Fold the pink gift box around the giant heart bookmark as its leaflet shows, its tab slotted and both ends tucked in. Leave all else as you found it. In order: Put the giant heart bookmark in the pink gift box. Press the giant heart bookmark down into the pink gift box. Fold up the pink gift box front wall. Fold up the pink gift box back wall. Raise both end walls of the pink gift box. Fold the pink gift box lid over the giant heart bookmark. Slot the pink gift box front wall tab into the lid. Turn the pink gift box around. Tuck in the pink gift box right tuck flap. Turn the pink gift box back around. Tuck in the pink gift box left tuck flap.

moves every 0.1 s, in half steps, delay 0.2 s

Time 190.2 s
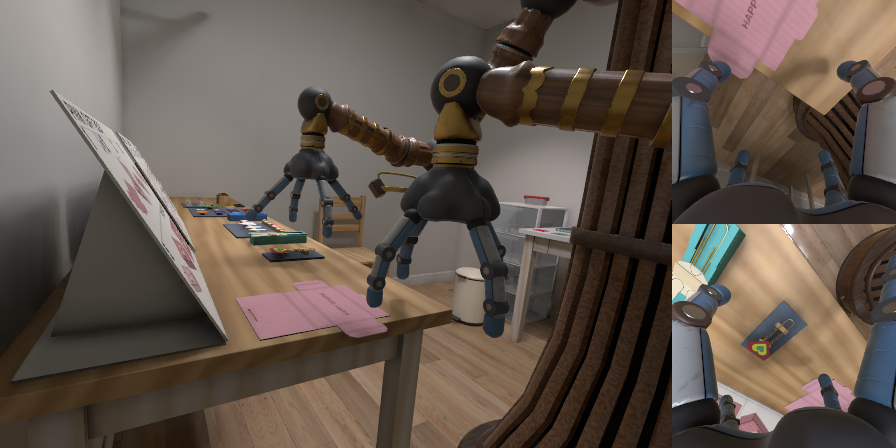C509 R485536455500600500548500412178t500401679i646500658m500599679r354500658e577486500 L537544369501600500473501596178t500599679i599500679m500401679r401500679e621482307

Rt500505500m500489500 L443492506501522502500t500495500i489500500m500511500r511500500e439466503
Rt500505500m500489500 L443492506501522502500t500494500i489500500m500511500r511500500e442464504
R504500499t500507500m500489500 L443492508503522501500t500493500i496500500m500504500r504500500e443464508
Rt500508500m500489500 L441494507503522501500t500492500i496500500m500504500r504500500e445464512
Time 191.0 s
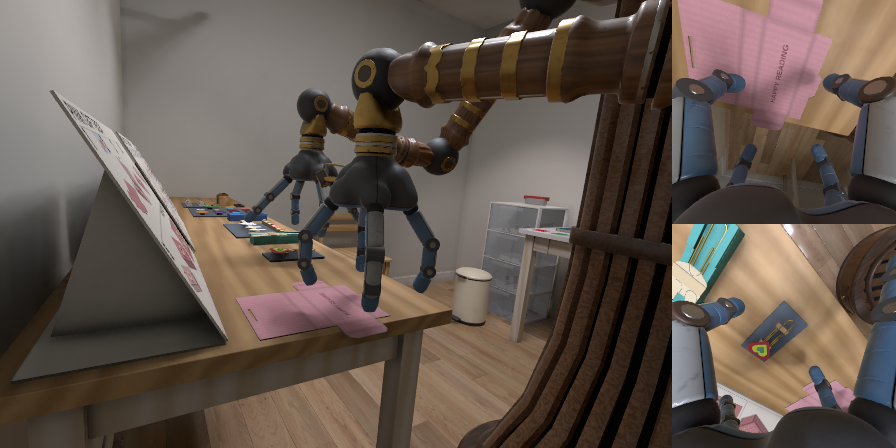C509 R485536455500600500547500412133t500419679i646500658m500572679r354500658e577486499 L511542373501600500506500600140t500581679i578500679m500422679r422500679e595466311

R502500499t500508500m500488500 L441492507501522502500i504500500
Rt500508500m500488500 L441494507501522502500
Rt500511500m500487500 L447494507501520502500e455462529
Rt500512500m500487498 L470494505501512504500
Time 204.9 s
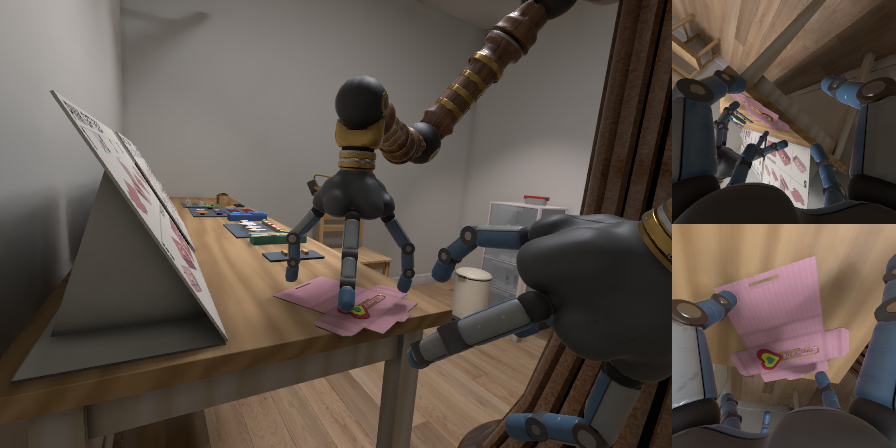C509 R507547387500600500600500498170t500405679i646500658m500594679r357500660e555479480 L541545335466570563534572439140t500580679i580500679m500420679r420500679e658456263

R492500507500486500500
hold
hold
hold
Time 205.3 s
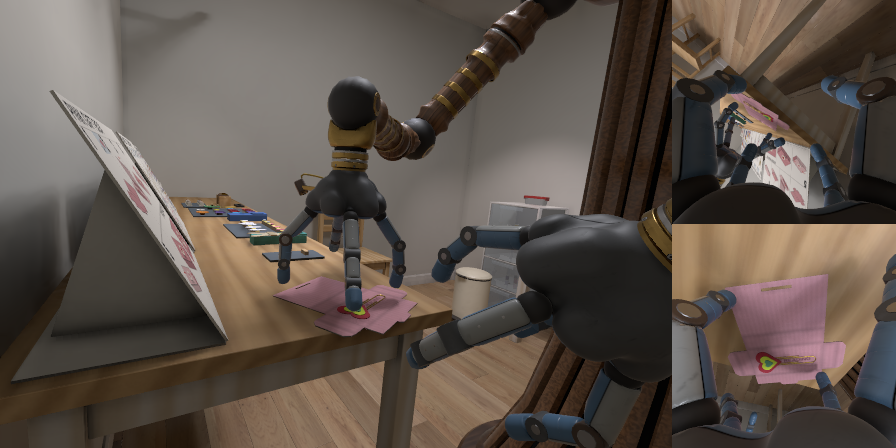C509 R505547389500600501600500510171t500404679i646500658m500595679r357500660e553477481 L541545335466570563534572439140t500580679i580500679m500420679r420500679e658456263

R503512501
R501524502
R501524502
R501518502
R503512501
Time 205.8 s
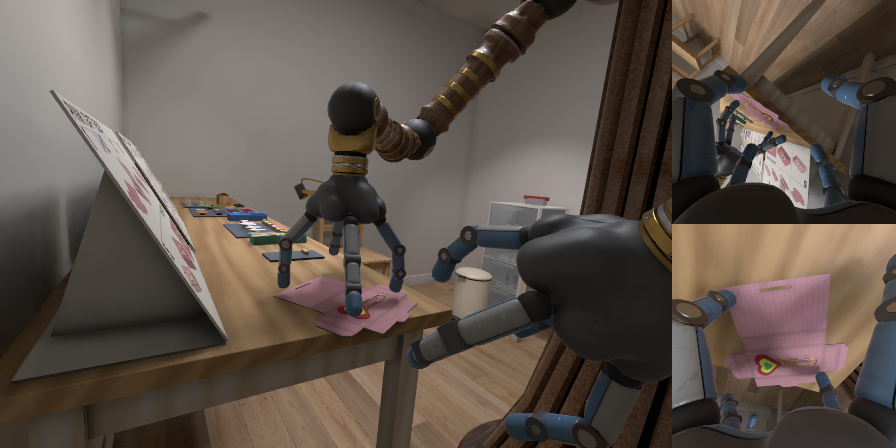C509 R505551389500600501600500509171t500404679i646500658m500595679r357500660e554478481 L541545335466570563534572439140t500580679i580500679m500420679r420500679e658456263

R503508501498502501500
R505508502498508501500
R509508501500514500500
R515508499501518502500t500501500
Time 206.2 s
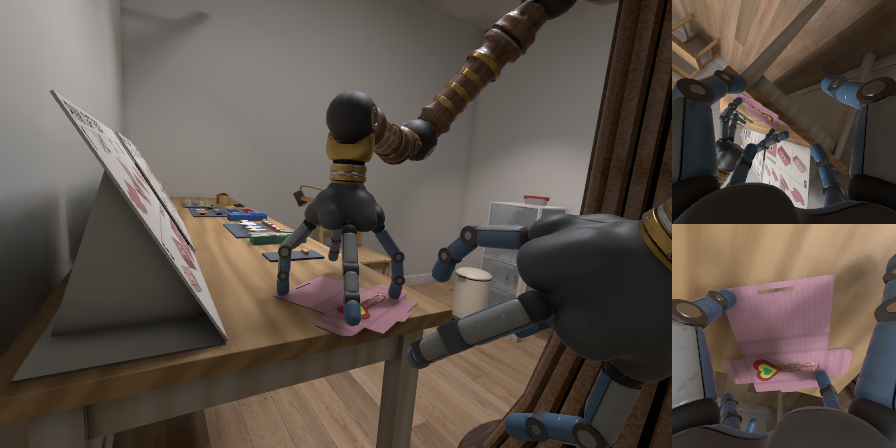C509 R505552388500600500600500508171t500404679i646500658m501595679r357500660e555478480 L541545335466570563533572439140t500580679i580500679m500420679r420500679e658456263

R518508498501524502500m497500500
R521508499500528500500
R521508499501530502500t500502501m495500501
R521508499501532502500t500503501
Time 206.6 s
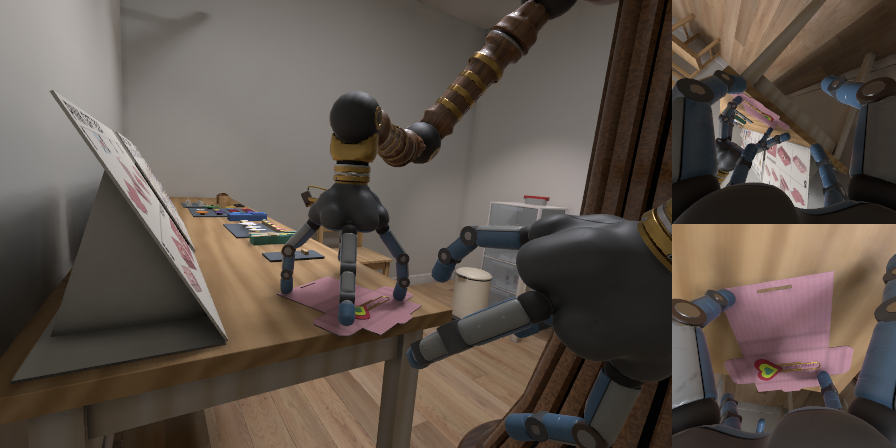C509 R508552388501600500600500494173t500403678i646500658m503596678r357500660e558481479 L541545335466570563533572439140t500580679i580500679m500420679r420500679e658457263

R518508498500532500500m495499501e520514491
R520508497500528500500t500503501e518514491
R519508499500526500500m497497501r497500498e520514491
R516508498500524500500t500507501i498500502m499491501r499500499
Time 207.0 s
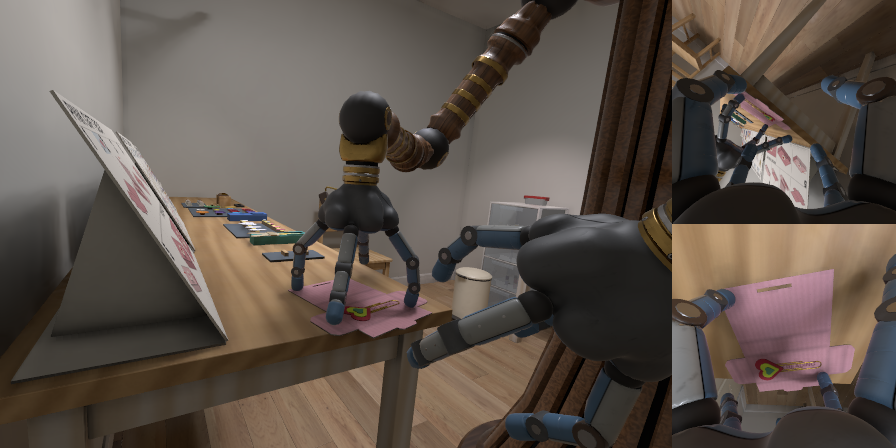C509 R511552387500600500596500473175t500403679i646500658m500597679r357500660e563484478 L541545335466570563533572439140t500580679i580500679m500420679r420500679e658457263

R513508500500520500500t500512501i493500506m500484502r504500503
R509508501t500515502i492500506m499480503r508500506
Rt500510501i492500506m498485502r508500506
Rt500505501i492500506m498492501r508500506
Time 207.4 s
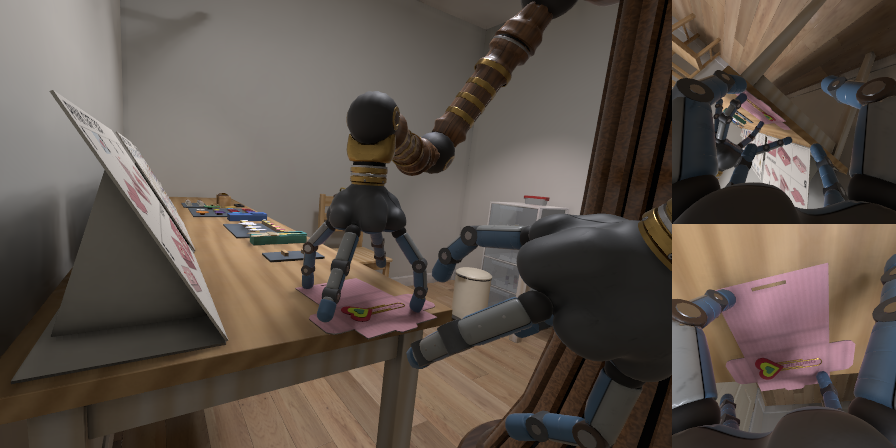C509 R514552387500600500592500460166t500407679i642500661m502593679r358500661e566486477 L541545335466570563533572439140t500580679i580500679m500420679r420500679e658457263

Rt500501501i492500505m498496501r508500505
Rt500499500i492500505m498500500r508500505
R504506500500504500500t500498500m498501500r506500504
R506504498500506500500t500497499i501500500m498502500r499500500
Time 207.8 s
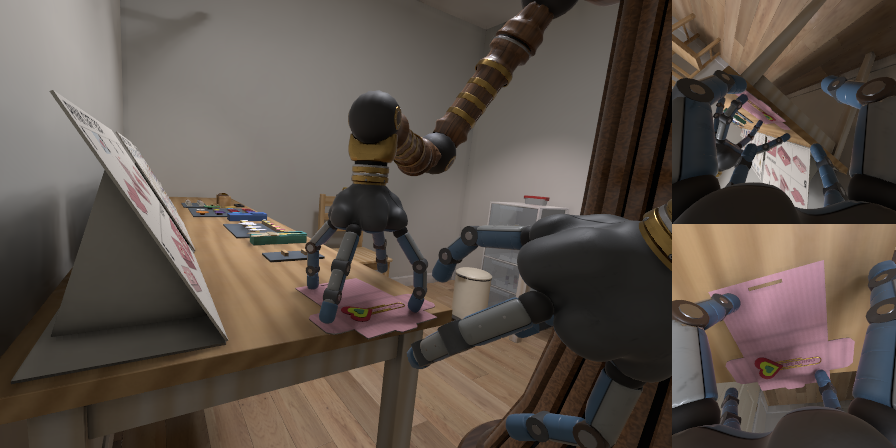C509 R514552387500600500591500459160t500410680i631500668m502590679r369500668e566486477 L541545335466570563533572439140t500580679i580500679m500420679r420500679e658457263

R507502495500506500500t500497500i505500497r495500497
R509502495501508502500i507500496m498503500r493500495
Ri507500495r493500495
R506500500500504500500t500499500i506500496r494500496
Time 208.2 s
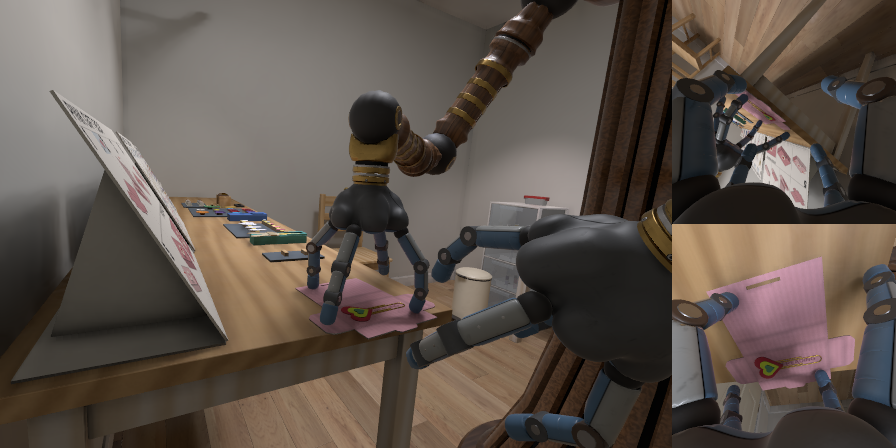C509 R515552386501600500590499457164t500407679i632500668m501591679r368500668e567487476 L541545335466570563534572439140t500580679i580500679m500420679r420500679e658457263

R504494500i505500496m499503500r495500496
R503484501501502502500i509500493m499503500r492500493
R501472502t500499500r493500494
R501462504
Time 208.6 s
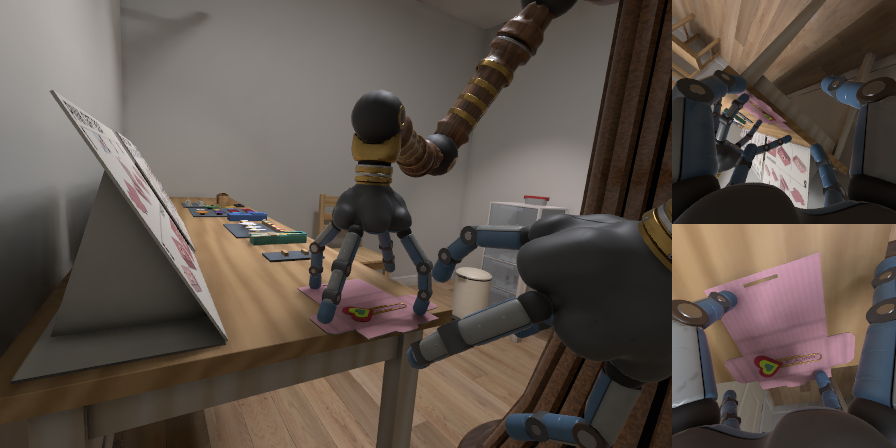C509 R516551385501600500589499454168t500406679i640500663m500593679r361500663e567487476 L541545334466570563534572439140t500580679i580500679m500420679r420500679e658457263

R501460502
R501466502
R501480502
hold
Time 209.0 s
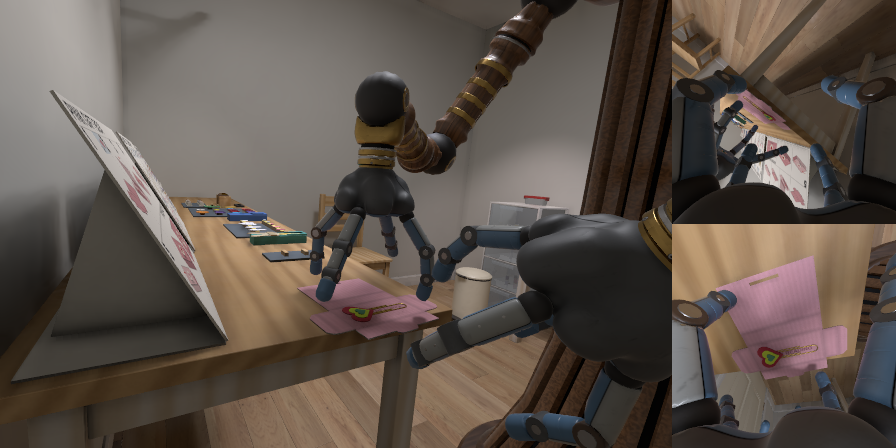C509 R515544385500600500589500454170t500405679i646500658m500594679r354500658e565486476 L541545335466570563533572439140t500580679i580500679m500420679r420500679e658457263

hold
hold
Lt500499500
Lt500482504i495499504m500505504r505500504
Lt500454507i481498509m500519509r519499509
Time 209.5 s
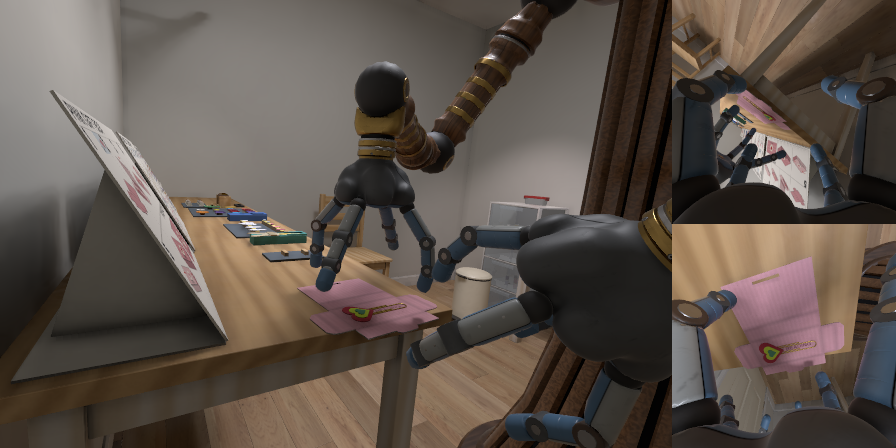C509 R515542385500600500589500454170t500405679i646500658m500595679r354500658e565486476 L541545335466570563534572439140t500580679i580500679m500420679r420500679e658457263

Lt500429499i464496510m499536510r536497510
Lt500418480i463496507m499537507r537497507
Lt500441476i470497502m499529502r530498502
Lt500470483r517499500
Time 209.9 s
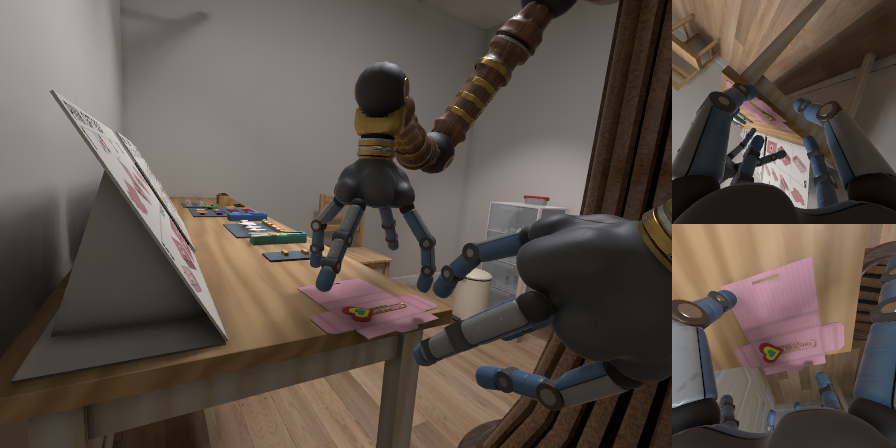C509 R515542385500600500589500454170t500405679i646500658m500595679r354500658e565486476 L541545335466570563534572439036t500505680i551496690m499449690r449497690e658457263

Lt500491493i497499500m500503500r503500500
Lt500499499i497501497m500502497r504500496
Lt500509506i491503483m501507483r507502483
Lt500515511i494504459m501508460r508503460
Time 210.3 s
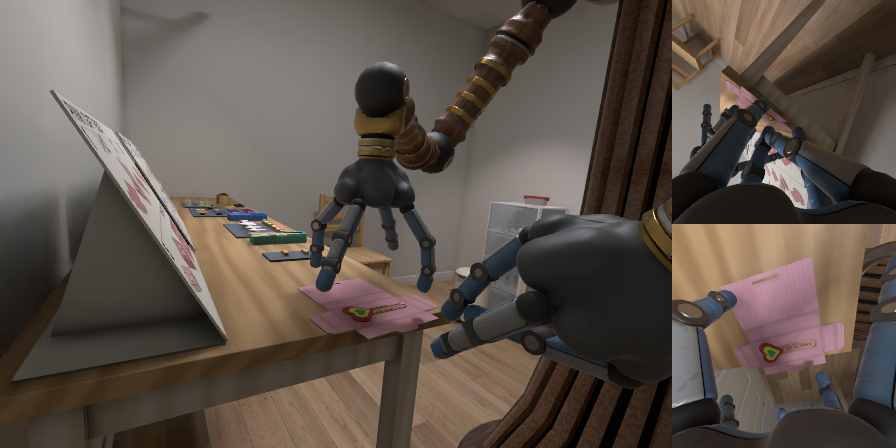C509 R515542385500600500589500454170t500405679i646500658m500595679r354500658e565486476 L541545335466570563534572439000t500475663i536495690m499464690r465497690e658457263

Lt500519512i503504452m501498450r496503451
Lt500518511i510502463m501501460r494502464
Lt500511506i504501482m500495479r492501486
Lt500506503i505500496r494500497
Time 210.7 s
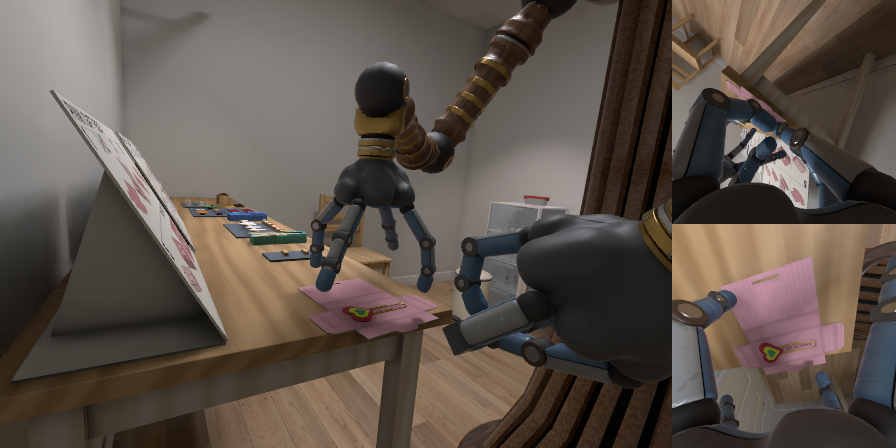C509 R515542385500600500589500454170t500405679i646500658m500595679r354500658e565486476 L541545335466570563534572439002t500492674i528499643m500471644r473500643e658457263

Li503500498r496500496
Rt500501500i499500500
Rt500519506i487501511m500492504r513500511
Rt500552509i450502529m500475509r550502529
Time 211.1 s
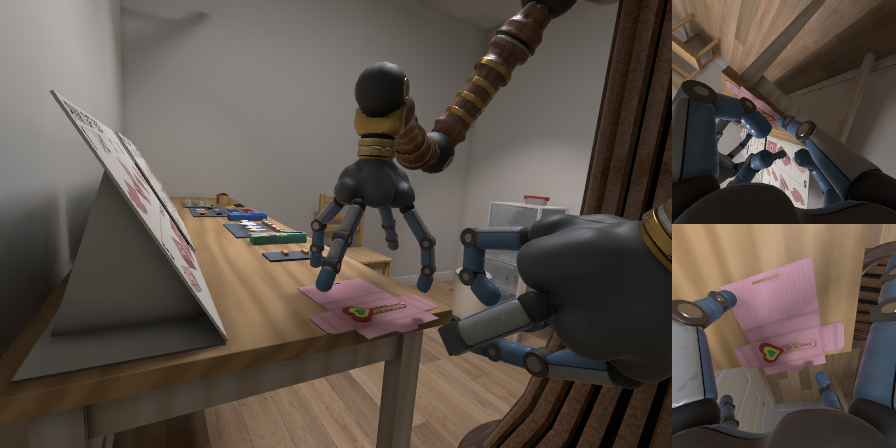C509 R515542385500600500589500454170t500405679i645500658m500595679r354500658e565486476 L541545335466570563534572439015t500500679i534500633m500466633r466500632e658457263

Rt500580501i416504532m500455511r585503532
Rt500592480i409504520m499449506r591503520
Rt500569472i440503506m499466502
Ri470501499m500484500
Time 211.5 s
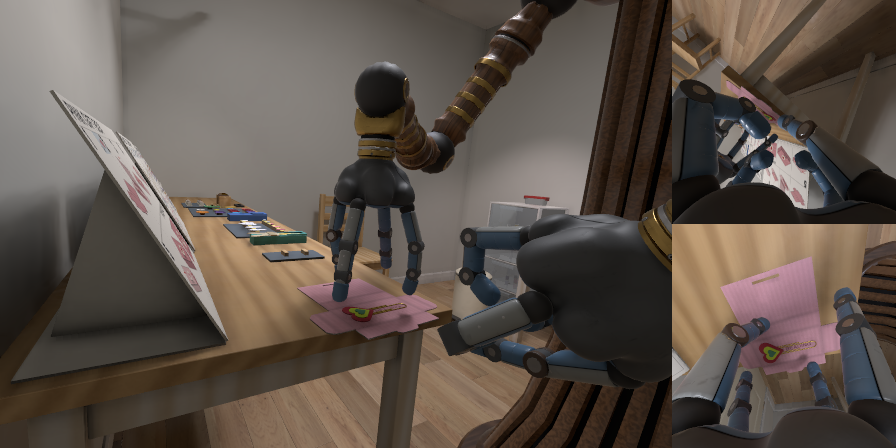C509 R515542385500600500589500454046t500490682i569504692m499555691r431503692e565486476 L541545335466570563534572439015t500500679i534500632m500466633r466500632e658457263

Rt500513491i484501498m500492499r514500498
Rt500503498i487499495m500491496r512500495
Rt500491507i488497481m500488482r513498482
Rt500484511i495496460m501493460r509497459
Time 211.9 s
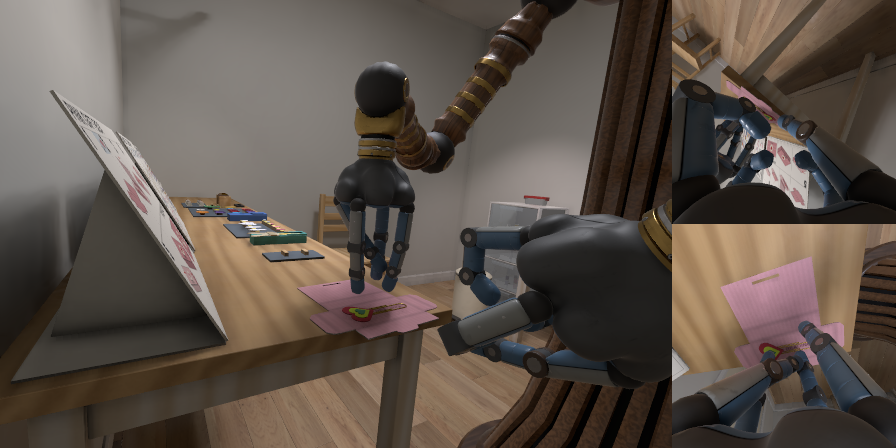C509 R515542385500600500589500454000t500527662i533505690m499535690r466503689e565486476 L541545335466570563534572439015t500500679i534500632m500466633r466500632e658457263

Rt500479514i507496451m501504450r495497451
Rt500482512i512498464m501498459r488499464
Rt500487508m500502480r490500487
Rt500493503i505500494m500505496r494500497
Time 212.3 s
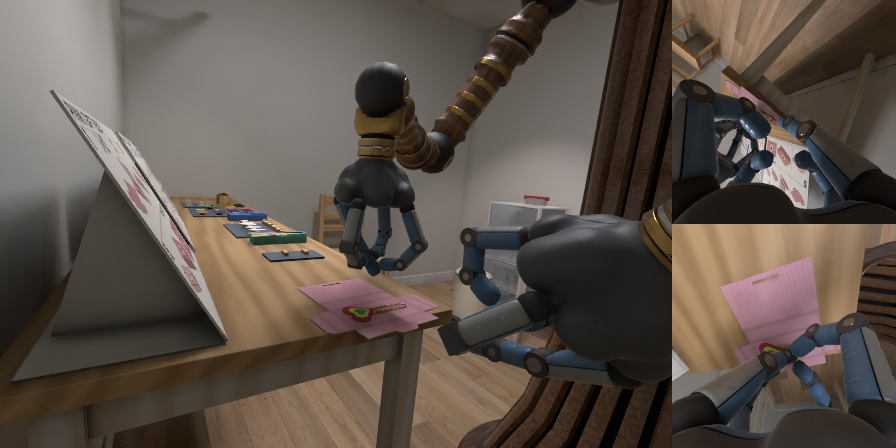C509 R515542385500600500589500454004t500507675i530500638m500530639r472500637e565486476 L541545335466570563534572439015t500500679i534500632m500466633r466500632e658457263

Rt500496502m500504496r497500497
R503500501499502498500r498500497 L500500506
R499502496493510492500 L496510518
R495506491486518486500 L492522535500496500500
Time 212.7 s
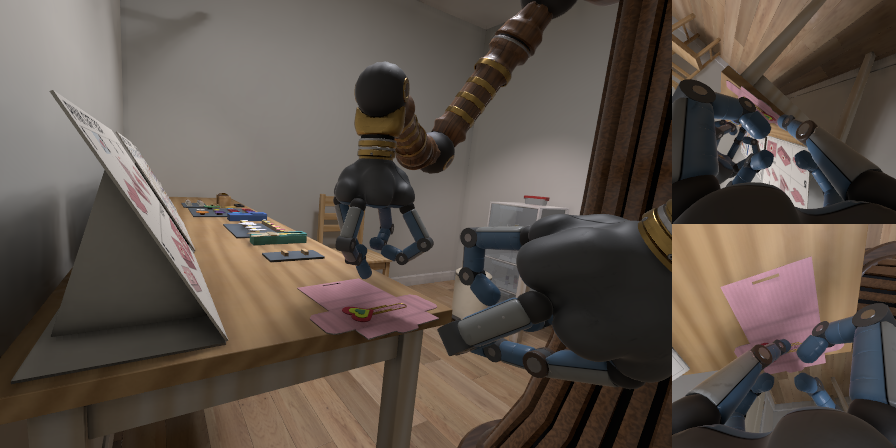C509 R516542385501600500589500454015t500500679i534500632m500534632r466500633e565486476 L541545335466570563534572439015t500500679i534500632m500466633r466500632e658457263

R493510488483520483500 L490526542
R493510488482520481500 L490528542501494502500
R493508488482522481500 L490528542501494502500e479520518
R495508487483522483500 L491526544500494500500e475516518
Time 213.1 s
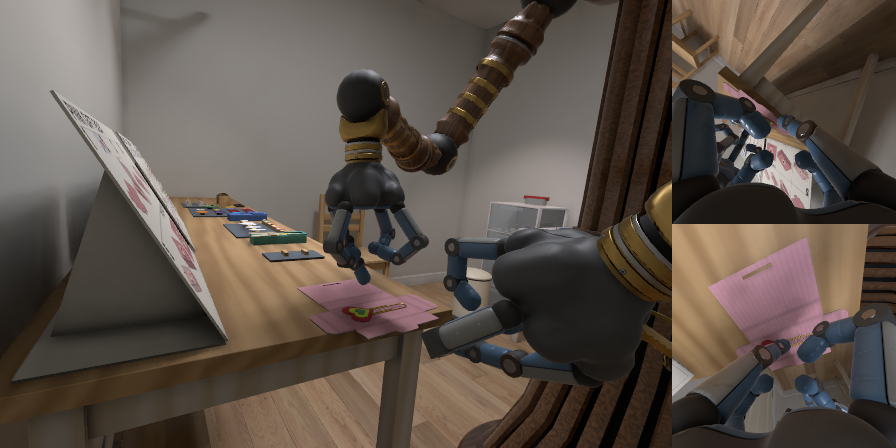C509 R514544382512599488580483443015t500500679i535500632m500535632r466500632e567487474 L538550342464569562535572440015t500500679i534500632m500466633r466500632e655461267

R495510487483522483500 L489526540498494501500
R493510488483522483500 L489526540498494501500
R493510488483522483500 L490524542
R495510487483522483500 L487518539500496500500
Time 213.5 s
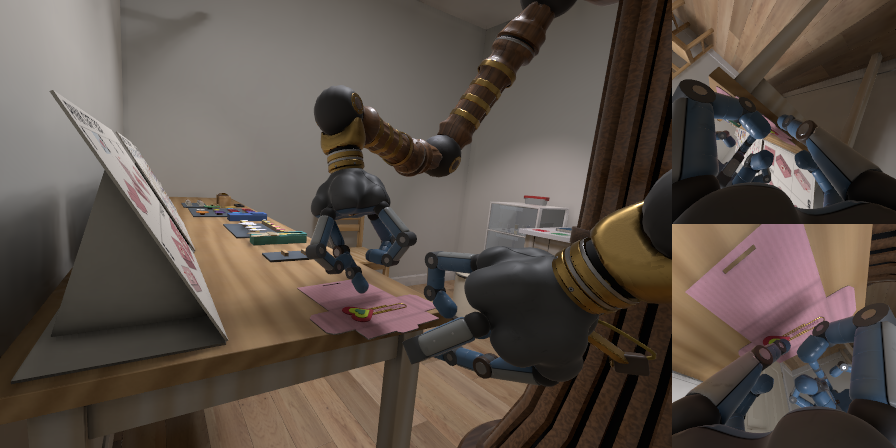C509 R513546378522594473566466433015t500500679i535500632m500535632r466500632e569488473 L536557351461569561537572441015t500500679i534500632m500466633r466500632e651465271

R495508487483522483500 L484510538
R494510489483520483500 L484504532
R499514492490512489500 L484500532
R504518494 L483500530
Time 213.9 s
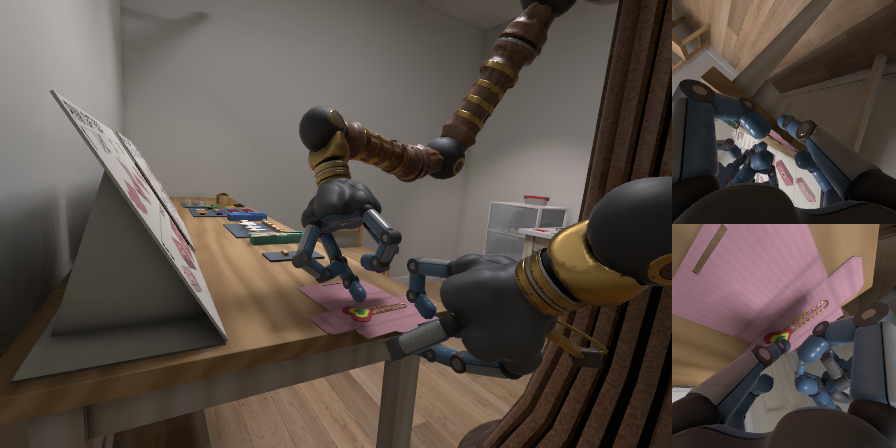C509 R512549374529586458549449429015t500500679i535500632m500535632r466500632e571489472 L532560359461569560538572442015t500500679i534500632m500466633r466500632e646469276

R506516498 L490494519
R503512501 L498488505
R503506501t500498501 L502484499
R503504501t500496502 L504484499
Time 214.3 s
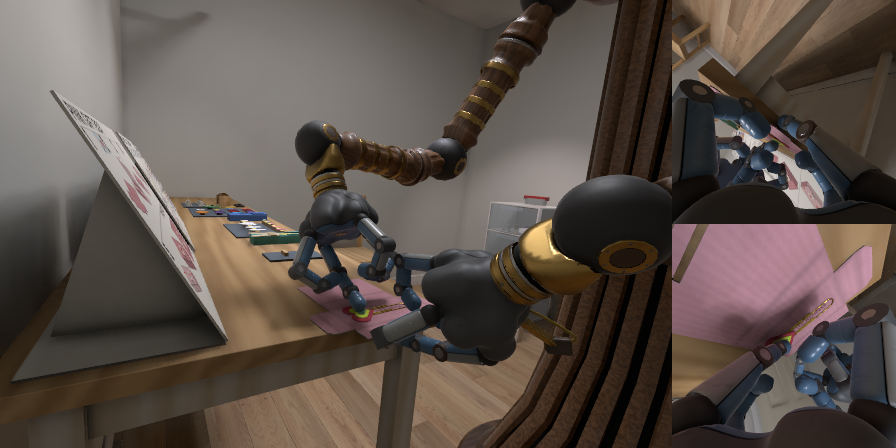C509 R512552373529585456547447429012t500503677i535500632m500535632r466500632e572490471 L530559363461570560538572442015t500500679i534500632m500466633r466500632e644470277

Rt500495503 L504484499
Rt500494504 L502482499
Rt500492504 L501480502t500498499
Rt500492504 L500480504t500497499
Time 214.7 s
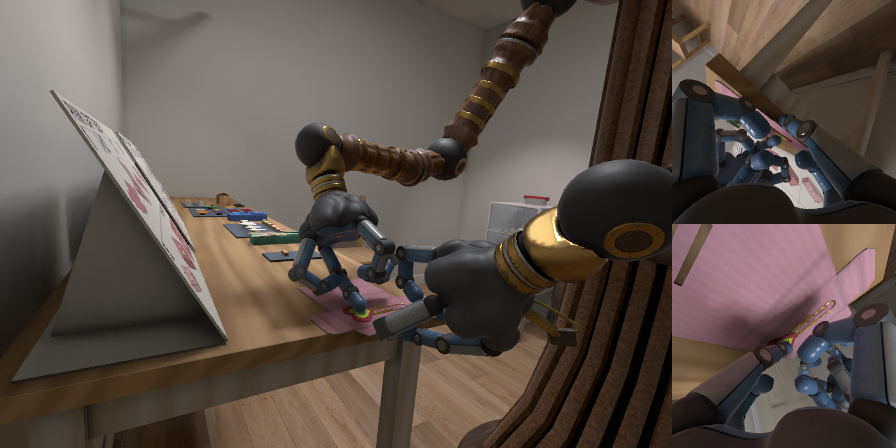C509 R512552373529585456547447429010t500505676i535500632m500535632r466500632e572490471 L530556363461570560539572442017t500503680i534500632m500466633r466500632e644469276

Rt500492504 L498480507t500495498e491492493
Rt500490506 L496480508t500494497
Rt500489506 L495482510t500494497
Rt500487507 L492484514
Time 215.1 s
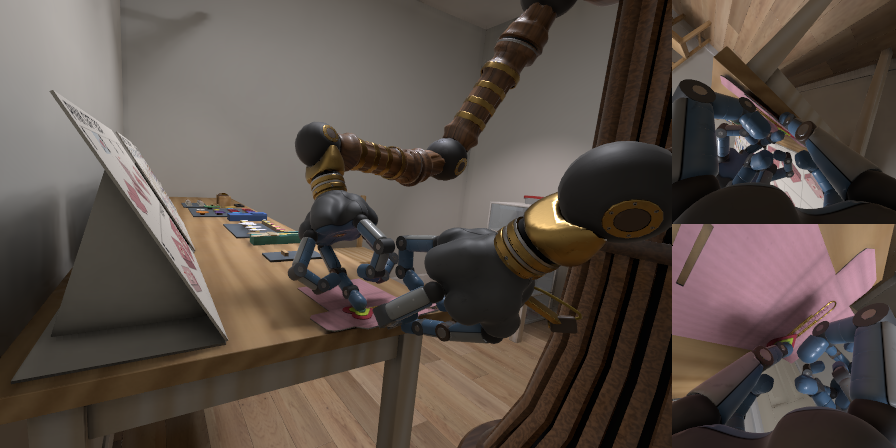C509 R512552374529585456547447429010t500505676i535500632m500535632r466500632e572490471 L530552363461570560539572442019t500504681i534500632m500466633r466500632e644467274

Rt500486507 L492486514t500493496
Rt500486507 L492488514t500492496
Rt500485507 L491490516t500491495
Rt500486507 L491492516t500490494
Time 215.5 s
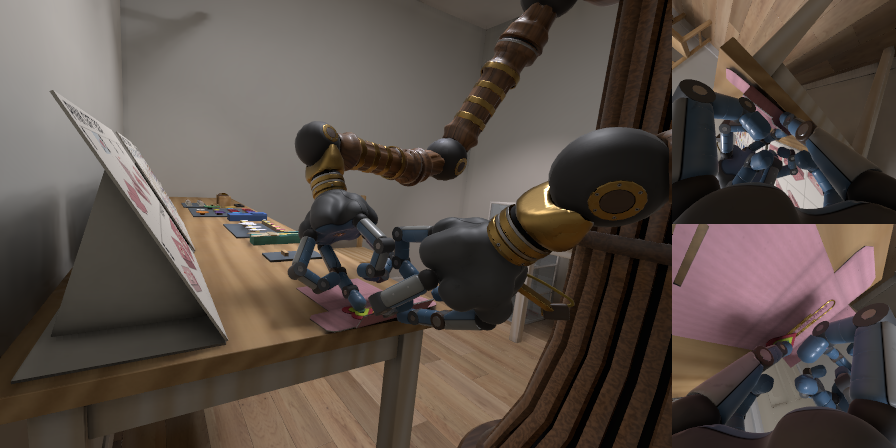C509 R512552374529585456547447429012t500503677i535500632m500535632r466500632e572490471 L528550365461570560539572442019t500504681i534500632m500466633r466500632e642467275

L492496514
Rt500488506 L494498513t500494496
Rt500487507 L495498510
L497500510
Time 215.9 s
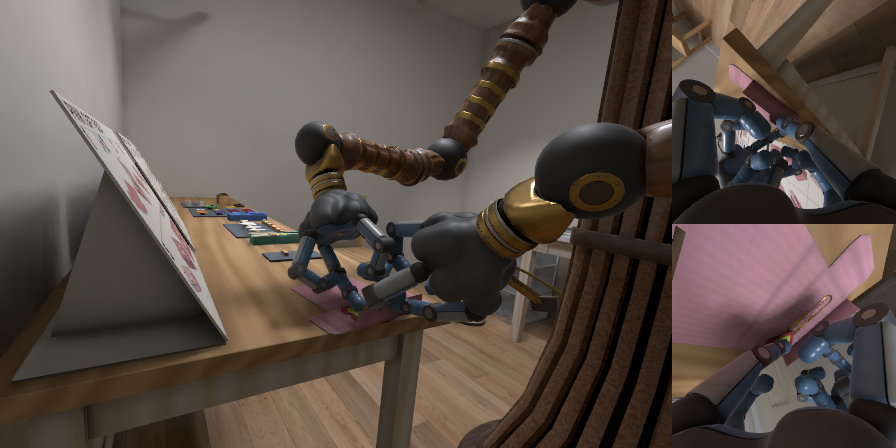C509 R512552373529585456547447429014t500501678i535500632m500535632r466500632e572490471 L526549368461570560539572442012t500497677i534500632m500466633r466500632e640468276

Rt500486507 L498500507
Rt500485507 L500500506t500498499
hold
Rt500484507 Lt500499500
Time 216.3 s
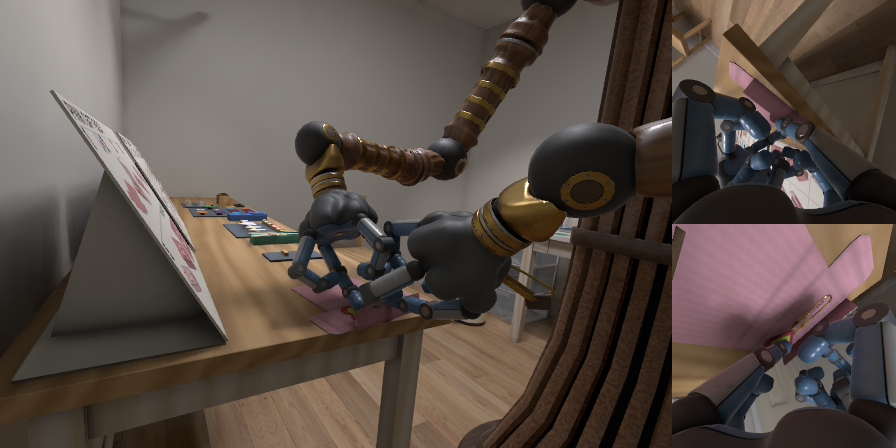C509 R512552374529585456547447429013t500502678i535500632m500535632r466500632e572490471 L526549369460570560538572442010t500496676i534500632m500466633r466500632e639468277

Lt500501501
Rt500483507 L503500501t500503502
L508502493503500503500
L515506484509500507500t500504502
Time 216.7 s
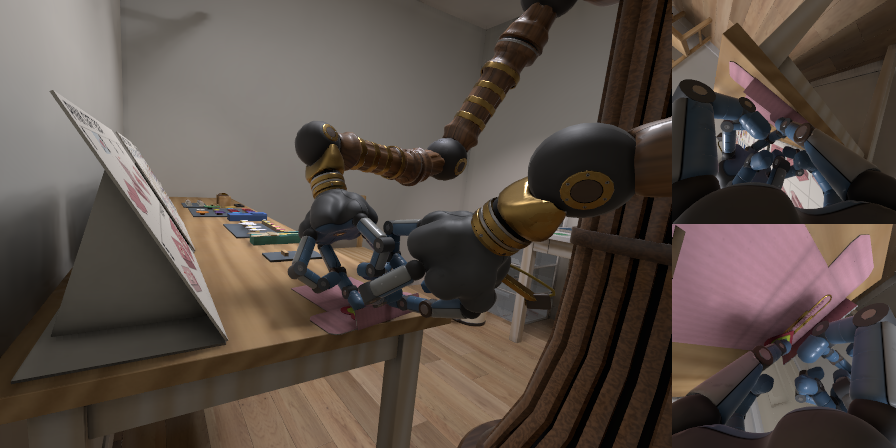C509 R512551373529585456547447429014t500501678i535500632m500535632r466500632e572490471 L526549369460569560538572442010t500496676i534500632m500466633r466500632e640468277

Rt500486507 L519512476514500508500t500504502
L518518474514500510500t500503502
Rt500485508 L513524483517500511500
Rt500486507 L507526491517500511500t500500499
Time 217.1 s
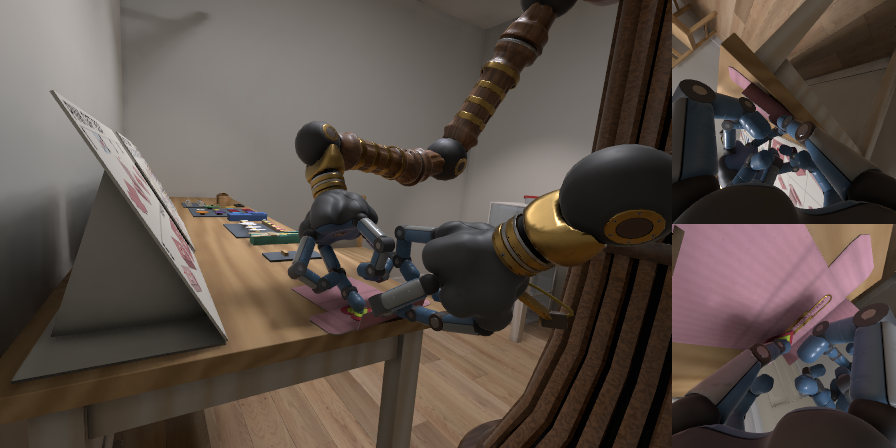C509 R512552373529585456547447429014t500500678i535500632m500535632r466500632e572490471 L529551364456562566534579449015t500501679i534500632m500466633r466500632e648470276

Rt500484508 L504516499509500507500t500499499
L500504500503500503500
hold
hold
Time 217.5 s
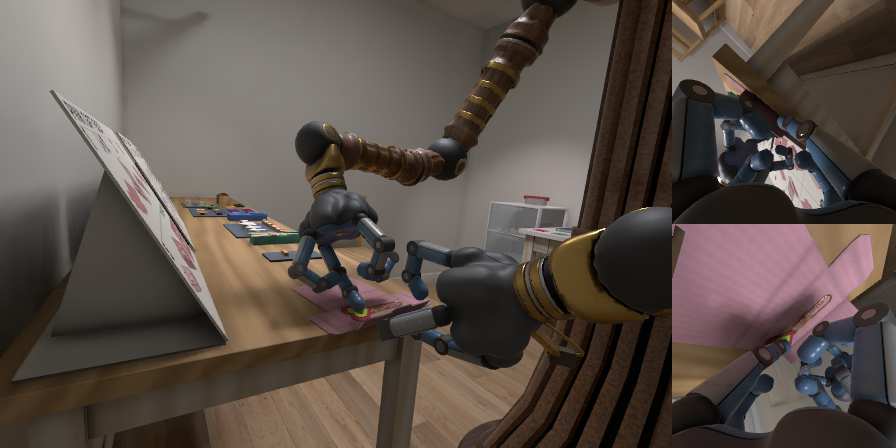C509 R512551373529585456547447429014t500501678i535500632m500535632r466500632e572490471 L530554363453554570530584455015t500500679i534500632m500466633r466500632e654476283

Rt500483508 L503500501
hold
Rt500481508
L503500501
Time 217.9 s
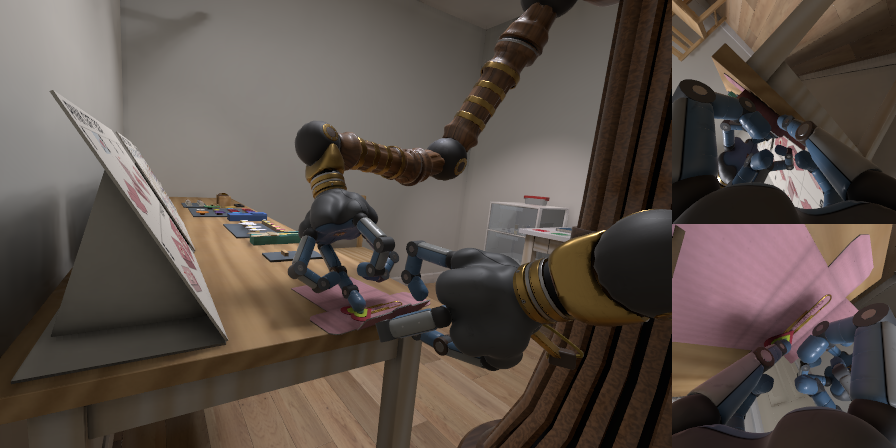C509 R512551373529585456547447429014t500501678i535500632m500535632r466500632e572490471 L530554363453554570530584455015t500500679i534500632m500466633r466500632e654476283

Rt500482508
hold
hold
R504500500 L504502505500490500500
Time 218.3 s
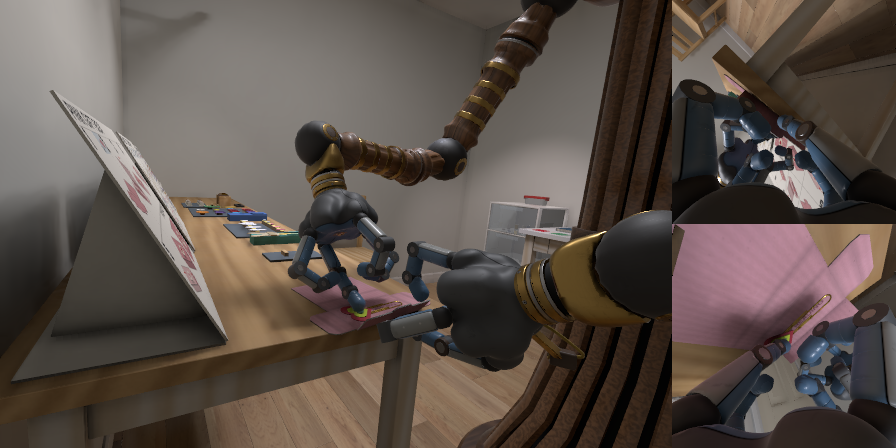C509 R512551373529585456547447429014t500501678i535500632m500535632r466500632e572490471 L530555363453554570530584455015t500500679i534500632m500466633r466500632e654476283

R504490500 L507502508500482500500e516496492
R503480501t500482507 L505500509498486501500e508496493
R498472507t500485506 L500500506e498500501
R484470532497490499500 Le496502506
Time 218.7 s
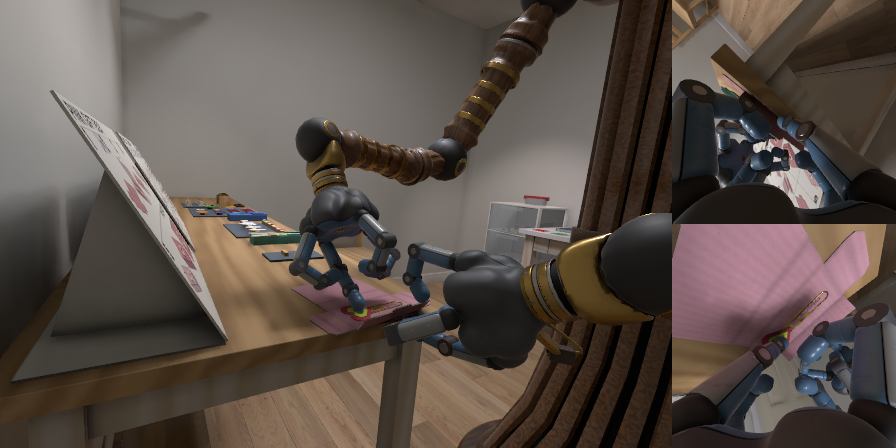C509 R512549373529585456547447429024t500491683i535500632m500535632r466500632e572490471 L531555364448554566534584458015t500500679i534500632m500466633r466500632e656476281

R468474559494482496500t500507497
R460486577493486494500t500514494 L501500504
R460496583491494493500t500515493
R463502586491498493500t500509496e483486534
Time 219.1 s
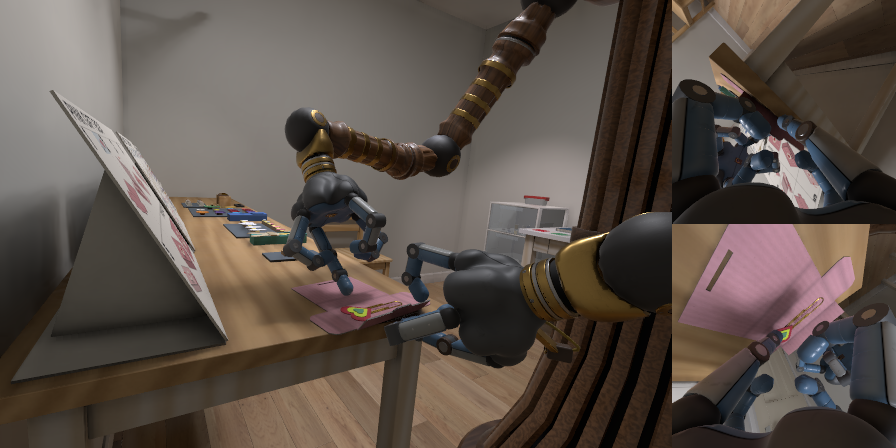C509 R506544384535583456552444435024t500490683i535500632m500535632r466500632e567487475 L530556364447554566534584458015t500500679i534500632m500466633r466500632e656476282

R463506584493500494500t500505498
R463510580493500494500
R468514569493500494500
R476526549
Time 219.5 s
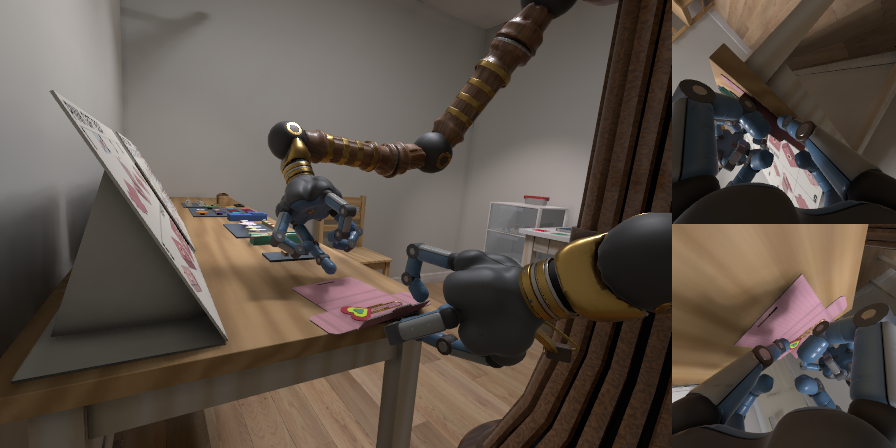C509 R498545401539578451549437439015t500500679i535500632m500535632r466500632e565485482 L530556365447554566534584458015t500500679i534500632m500466633r466500632e656476282

R485534529499500498500
R494524513
R498506505
hold
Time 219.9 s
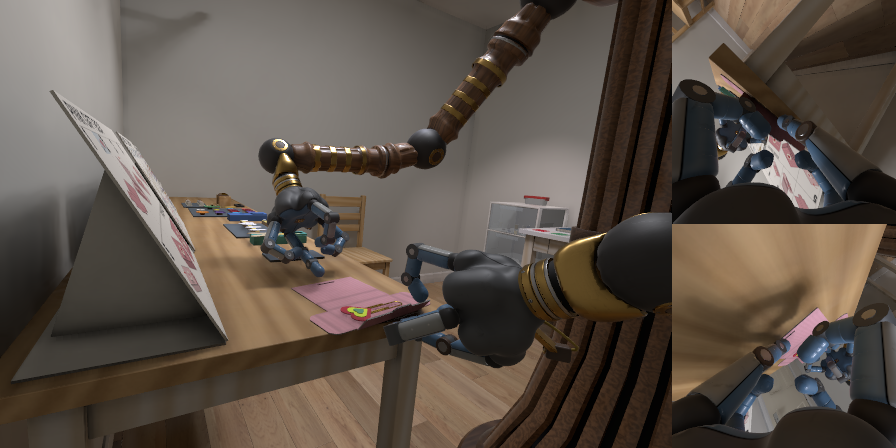C509 R494551409541576449547435441015t500500679i535500632m500535632r466500632e562483483 L530556365447554566534584458015t500500679i534500632m500466633r466500632e656476282

hold
hold
hold
R504500499 L500498500
R503500497 L500496500
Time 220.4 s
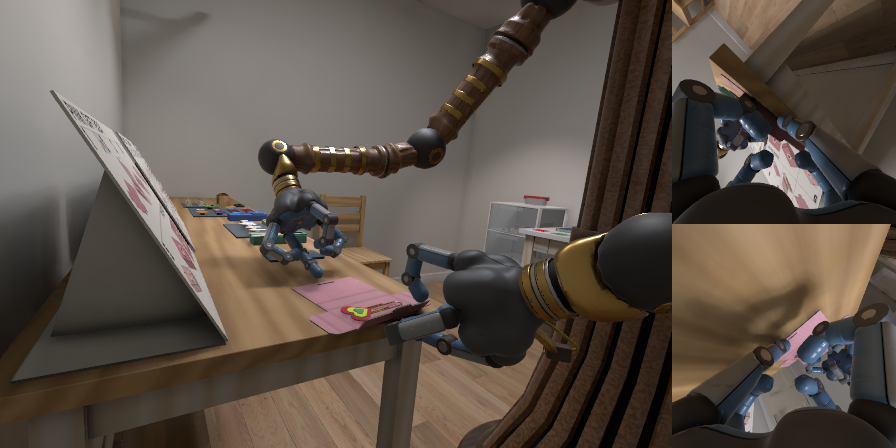C509 R494551409541576450548435440015t500500679i535500632m500535632r466500632e562483483 L530556365447554566534584458015t500500679i534500632m500466633r466500632e656476282

hold
hold
hold
R506506500 L499500503
R510514498 L498500505500502500500
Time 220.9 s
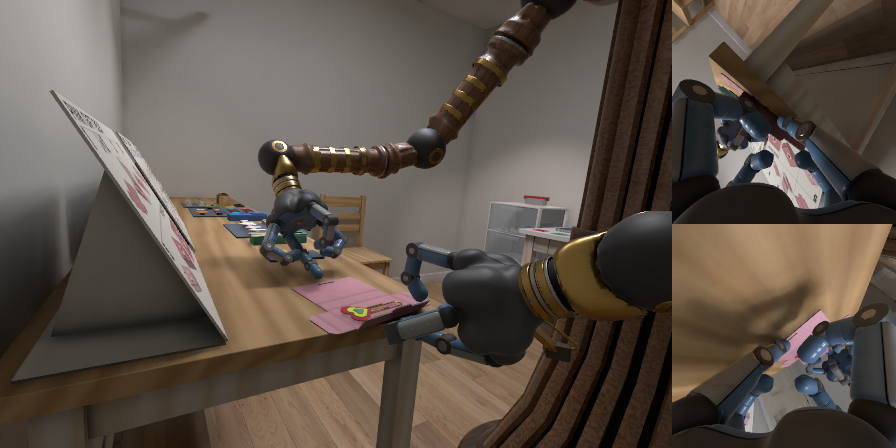C509 R494551409541576450548435440015t500500679i535500632m500535632r466500632e562483483 L530555364447554566534584458015t500500679i534500632m500466633r466500632e656476282

R511512494500502500500 L498500505
R509504490 L500500504
R511500490
R513500489t500498501
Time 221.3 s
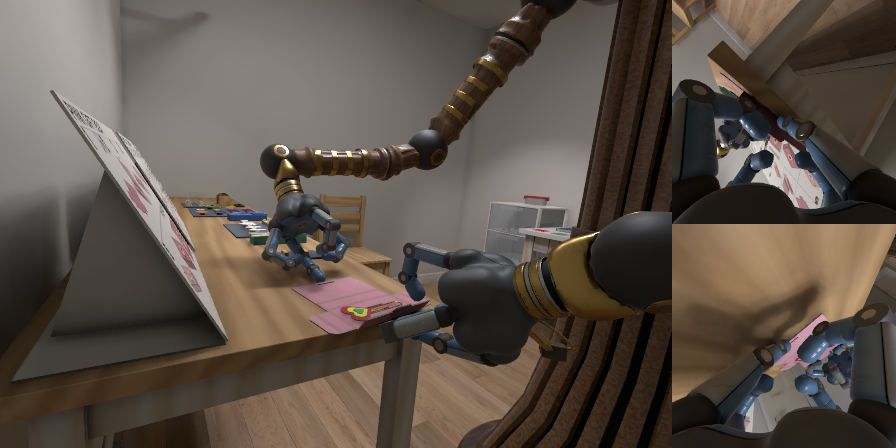C509 R496554407540576449547435440014t500501678i535500632m500535632r466500632e563484482 L529556365448554566533584457015t500500679i534500632m500466633r466500632e655476283

R513500489
R510500488t500497501
R509500490 L500498500
R508498493
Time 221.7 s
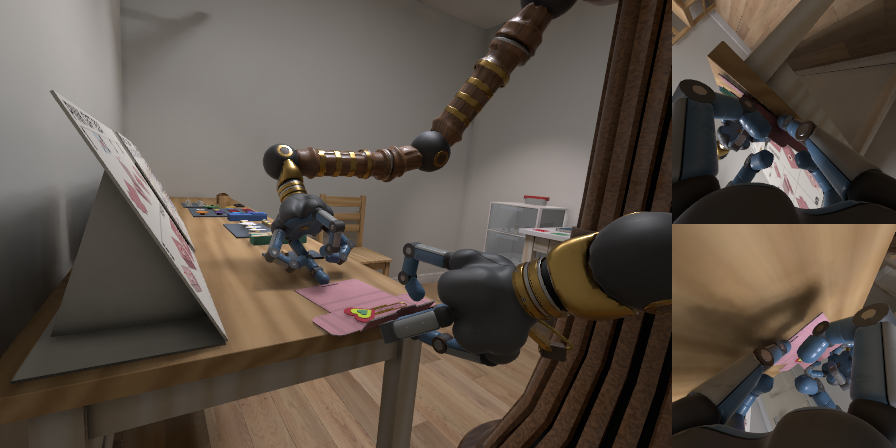C509 R498554405540576449547435440014t500501678i535500632m500535632r466500632e565485482 L529556365448554566533584457015t500500679i534500632m500466633r466500632e655476283

R507494495t500497502
R504490499
R502486499t500498501
R504482499t500500499
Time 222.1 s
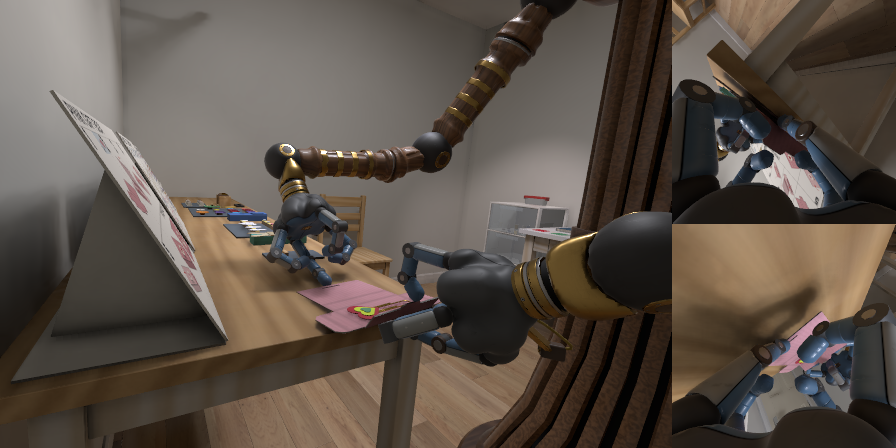C509 R499553404540576449547435440016t500498680i535500632m500535632r466500632e565485481 L529556365448554566533584457015t500500679i534500632m500466633r466500632e655476283

R504480499t500501499
R506478498t500502499
R507476495t500501500e496496506
R508474493
